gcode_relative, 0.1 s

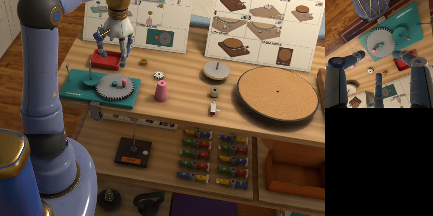R 420 -109 163, -1 0 -100, 86 50 -1, 72, tips 0 -44 147, 38 22 147, -38 22 147. Base. Camera -631 -345 966, 72 5 -69, 14 -99 8

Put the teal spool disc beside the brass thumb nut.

G91 G1 X-0.2 Y22.1 Z-1.7 A0.0 B0.0 C0.0 S72.7
